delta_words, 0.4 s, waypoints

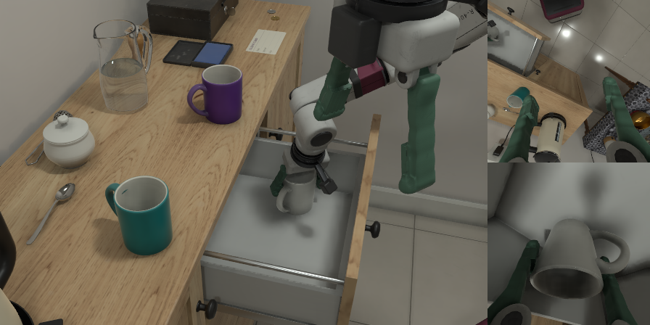R 115 785 890, -8 95 30, -97 -1 -25, 88. L 107 273 369, 0 100 0, 49 0 -87, 100. Camera 1421, 0 63 78, 100 0 0

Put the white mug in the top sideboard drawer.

R left 1 down 4 away 1 tipaway 0 open 12 L left 3 down 1 away 1 tipaway 0
